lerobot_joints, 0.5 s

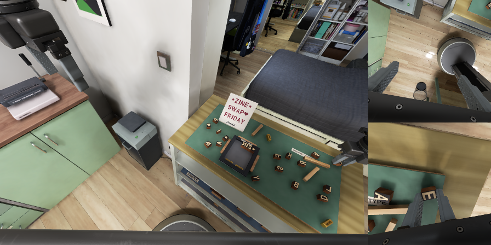R joints 94 74 -123 72 -63 10 -75, 406 -677 33, 0 0 -100, -26 -97 0, 26. L joints 156 33 -125 115 -75 50 131, 410 270 449, 0 0 -100, -52 -86 0, 110. Torso joints 685. Camera 127 1 631, 64 1 -77, 1 -100 0
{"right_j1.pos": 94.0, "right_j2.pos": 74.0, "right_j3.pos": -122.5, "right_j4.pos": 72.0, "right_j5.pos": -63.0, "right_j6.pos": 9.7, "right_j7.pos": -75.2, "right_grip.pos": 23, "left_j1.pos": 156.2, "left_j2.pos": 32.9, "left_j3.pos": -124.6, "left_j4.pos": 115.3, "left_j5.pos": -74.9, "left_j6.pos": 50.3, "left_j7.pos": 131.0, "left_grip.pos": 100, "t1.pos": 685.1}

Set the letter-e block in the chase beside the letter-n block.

{"right_j1.pos": 97.9, "right_j2.pos": 75.3, "right_j3.pos": -120.9, "right_j4.pos": 74.9, "right_j5.pos": -68.1, "right_j6.pos": 8.0, "right_j7.pos": -73.2, "right_grip.pos": 12, "left_j1.pos": 156.2, "left_j2.pos": 33.0, "left_j3.pos": -124.6, "left_j4.pos": 115.3, "left_j5.pos": -74.9, "left_j6.pos": 50.3, "left_j7.pos": 131.0, "left_grip.pos": 100, "t1.pos": 685.1}
